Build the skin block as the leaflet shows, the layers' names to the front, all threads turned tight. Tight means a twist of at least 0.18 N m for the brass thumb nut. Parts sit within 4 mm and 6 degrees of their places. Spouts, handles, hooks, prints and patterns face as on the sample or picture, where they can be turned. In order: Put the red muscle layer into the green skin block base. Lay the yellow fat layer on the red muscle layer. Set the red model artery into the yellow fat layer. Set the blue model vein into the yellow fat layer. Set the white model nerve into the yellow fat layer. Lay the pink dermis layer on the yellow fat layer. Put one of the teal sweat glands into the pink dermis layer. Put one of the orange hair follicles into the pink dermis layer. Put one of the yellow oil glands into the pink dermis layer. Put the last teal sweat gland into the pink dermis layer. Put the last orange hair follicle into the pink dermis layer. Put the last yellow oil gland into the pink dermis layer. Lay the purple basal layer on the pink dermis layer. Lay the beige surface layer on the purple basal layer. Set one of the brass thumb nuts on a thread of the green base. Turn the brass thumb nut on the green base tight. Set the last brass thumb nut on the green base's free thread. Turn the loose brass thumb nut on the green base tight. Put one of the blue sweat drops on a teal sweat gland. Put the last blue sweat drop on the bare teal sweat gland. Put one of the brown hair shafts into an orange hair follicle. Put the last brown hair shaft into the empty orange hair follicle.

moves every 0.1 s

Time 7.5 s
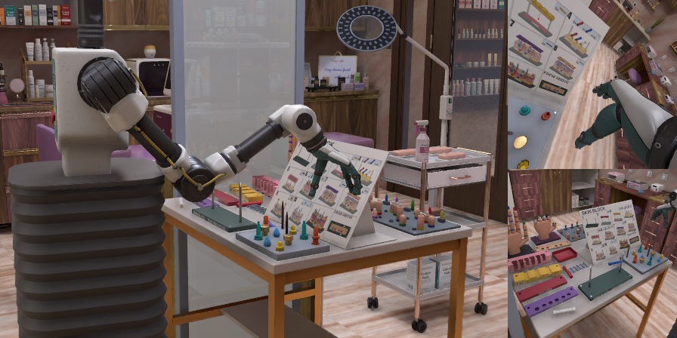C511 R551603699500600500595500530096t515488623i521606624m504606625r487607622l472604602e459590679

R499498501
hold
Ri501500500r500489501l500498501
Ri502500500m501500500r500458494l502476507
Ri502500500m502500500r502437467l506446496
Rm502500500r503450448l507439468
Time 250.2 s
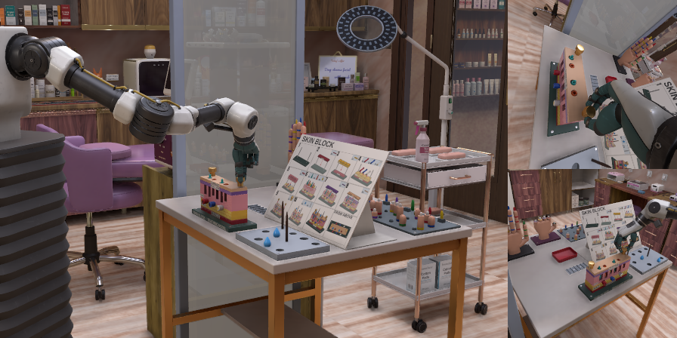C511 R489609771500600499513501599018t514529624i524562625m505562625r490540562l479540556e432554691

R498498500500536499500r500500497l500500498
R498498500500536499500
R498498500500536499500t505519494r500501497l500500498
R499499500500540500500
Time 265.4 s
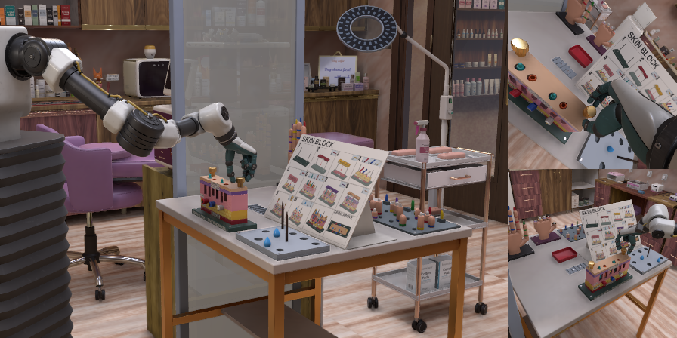C511 R488609771500600499570500571034t515522624i524572625m506572625r490541566l478539559e426562688

R501497500501460500500
R500497500501464501500
R500498500500465501500
R500498500500465500500
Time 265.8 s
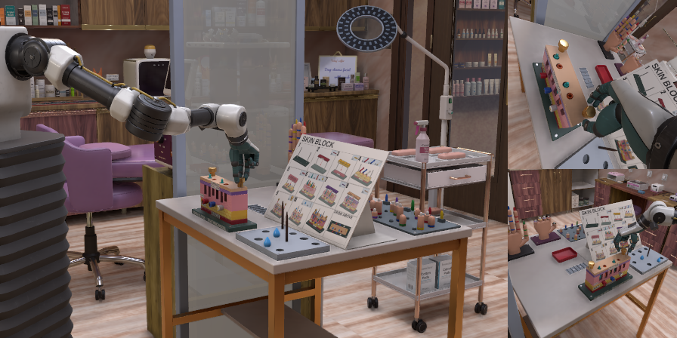C511 R489609771500600499528501596034t515522624i524572625m506572625r490541566l478539559e431552686

R500498500500463500500
R499498500500461500500
R498498501501459500500t500502500i500498500m500497500
R498499501501461500500t500505500i500496500m500495500
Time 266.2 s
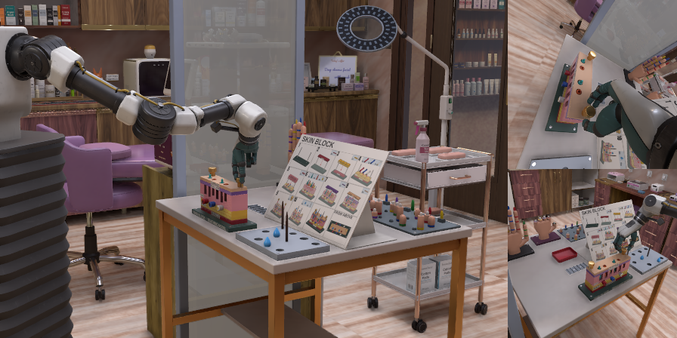C511 R489609771500600500475500597032t515523624i524570625m506570625r490541566l478539559e433556699

R498499501500466500500i500496500m500495500
R497499501500477500500t500504500i500496500m500495500
Rt500504500i500496500m500495500
Rt499500500i500496500m500495500
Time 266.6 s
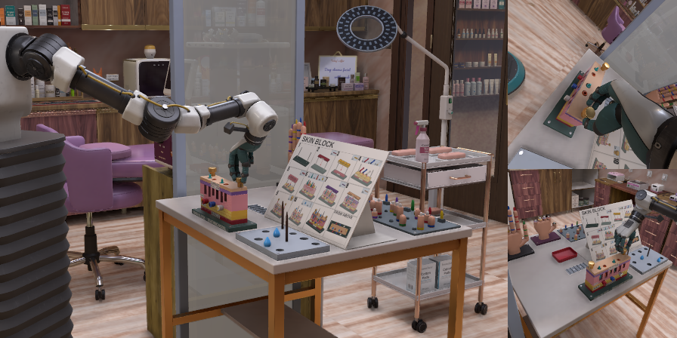C511 R489609772499600501450499587025t515525625i524566625m506564626r490541566l478539559e434556714

Ri500496500m500495500
R498499499499508499500t500500499i500496500m500499499
R499499499499519499500i500495500m500500499
R499499498499531499500i500495500
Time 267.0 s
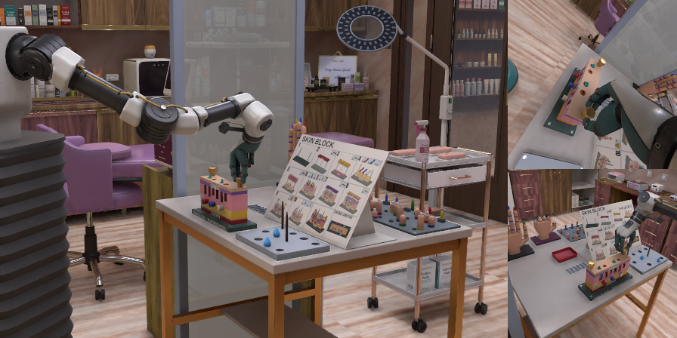C511 R489609772500600499465501594022t515525624i524561626m506563625r490541566l478539559e433557709

R499498498500538500500t500507499i499498499m500496499
R499498498500540500500t501515497i498495498m500492498r500500497l501500498
R499499499501539500500t502521494i498491496m500488495
R499499500501537500500t502518495r500500497l501500497
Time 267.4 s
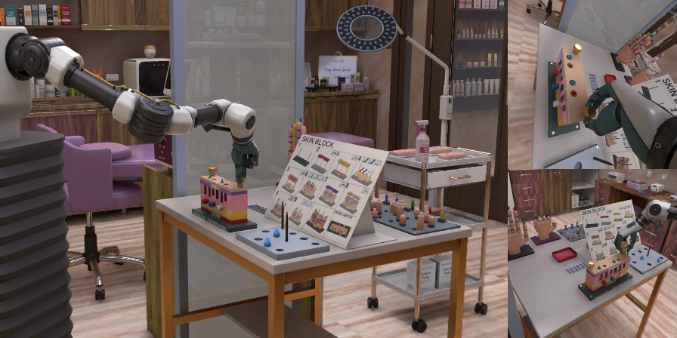C511 R489609771500600500517501598019t515528624i524561625m507563625r490540563l479539558e432554691

R499498500500537500500m499488495r500500497
R499498500500537499500r500500497l501500498
R499498500500538499500r500500497l500500498
R499498499500541499500r500500497l500500498
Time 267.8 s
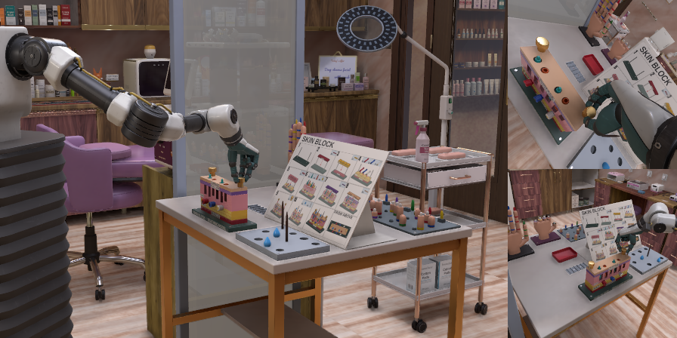C511 R489609771500600500558500582018t515528624i524561625m506562625r490540561l479539555e429556685

R499498499500546500500
R499498499500550500500r500501497l500501498
R499498499500553500500
R499498499499553500500
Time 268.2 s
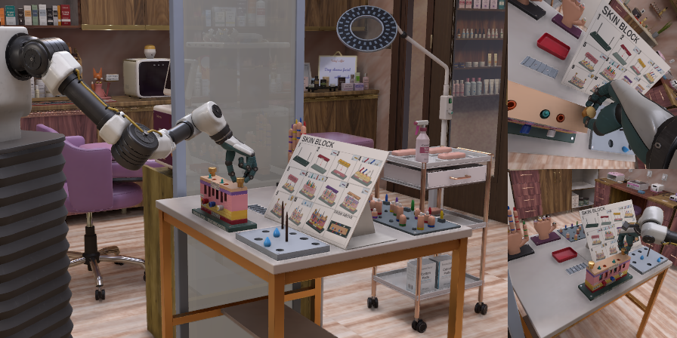C511 R489609771500600501598500520018t516528624i524561625m506562625r491541557l479540553e420572697

R498498499499553500500r499501499l500501498
R498498499499552500500
R498498499499552500500
R498498499499552500500r500502499l500501500
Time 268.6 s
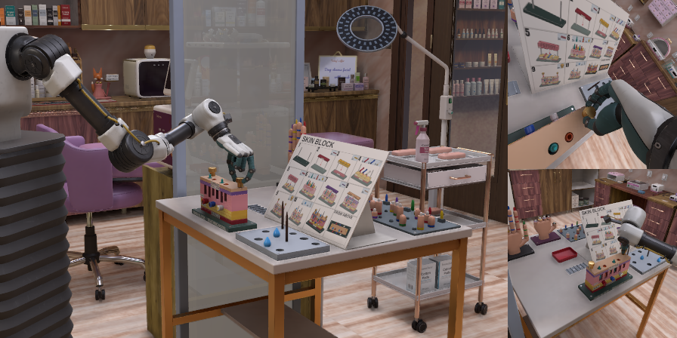C511 R489609771500600501587501450018t516528624i524561625m506562625r490542556l478541551e413580722

R498498499499553500500
R497498499499547500500
R497498499499539500500
R497498499500526500500
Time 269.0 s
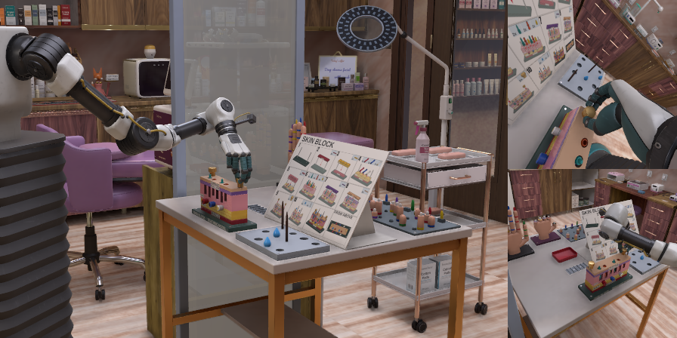C511 R489609771500600500543500410018t516528624i524561625m506562625r490544556l478542551e415572742

R497497499500513500500
hold
hold
R498497500500497501500t499513496i498493498m500491496
